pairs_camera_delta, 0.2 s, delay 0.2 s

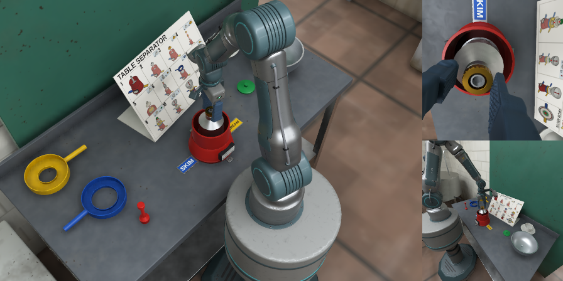R -10 -116 1580, -4 50 86, -50 -76 42, 46. Base. Camera 1442, 0 -57 -82

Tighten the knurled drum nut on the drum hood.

position x=-10 y=+13 z=-9 rotation rx=-0.2 ry=-30.3 rz=-44.5 | base forward=+0 left=+0 turn_left=+0.0
